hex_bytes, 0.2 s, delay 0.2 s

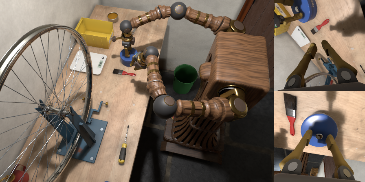R -80 1023 872, 1 100 0, 24 0 97, 44. L -37 935 688, -41 86 30, 70 51 -50, 16. Camera 1998, -2 87 49, 100 3 0

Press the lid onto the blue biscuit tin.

70C7F96DF7FD8078058EC800800800800800800D70
